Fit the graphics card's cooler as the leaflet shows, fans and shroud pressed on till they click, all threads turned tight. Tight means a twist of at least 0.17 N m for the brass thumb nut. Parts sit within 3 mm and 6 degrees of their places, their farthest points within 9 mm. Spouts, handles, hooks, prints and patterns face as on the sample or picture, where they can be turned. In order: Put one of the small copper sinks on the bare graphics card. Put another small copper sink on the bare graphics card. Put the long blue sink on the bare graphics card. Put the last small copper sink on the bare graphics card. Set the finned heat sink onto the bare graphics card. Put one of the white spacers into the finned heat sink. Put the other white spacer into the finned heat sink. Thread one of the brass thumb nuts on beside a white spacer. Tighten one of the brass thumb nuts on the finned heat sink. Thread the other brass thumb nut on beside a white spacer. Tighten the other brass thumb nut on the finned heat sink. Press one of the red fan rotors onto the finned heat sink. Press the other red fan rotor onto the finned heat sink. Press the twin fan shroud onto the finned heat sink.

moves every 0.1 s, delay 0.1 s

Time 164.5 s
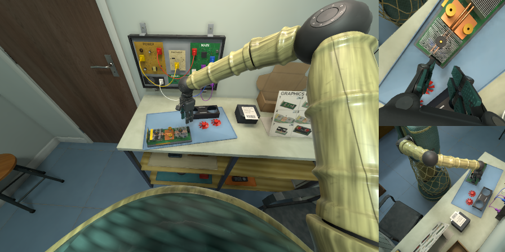C548 R504637398500600500446500584040e583515333

R550500516e533504493
R550501515500500499503e532505493
R550500515e531505492
R549500515500500500506e529506492
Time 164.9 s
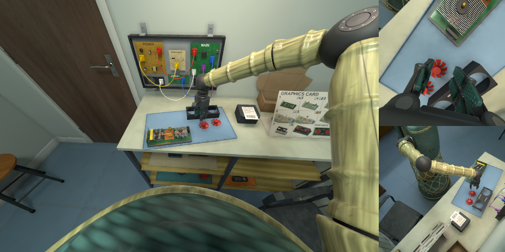C548 R526637404500600500446500584047e597518330

R548502515500501500500e528508492
R546504514e525509494
R539509511e520510496
R529511509e514510498
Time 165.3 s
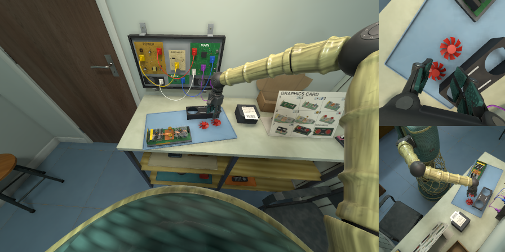C548 R545639410499600500447500585053e608522327

R518514506
R510515503
R505513501
R501509500
